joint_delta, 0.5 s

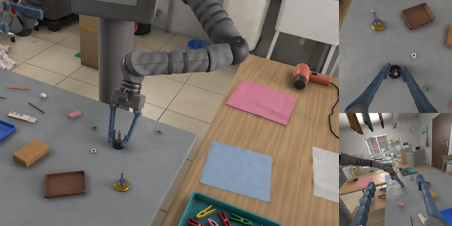R joints -16 26 39 137 -93 94 -72, 343 -238 1086, 42 91 -7, 91 -42 -3, 124. L joints 60 39 -84 112 -164 87 35, 530 108 806, 41 -12 -90, -28 -96 0, 30. Camera 1353 231 1539, -81 3 -59, -6 99 12

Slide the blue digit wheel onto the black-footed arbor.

L545509513534529547485500
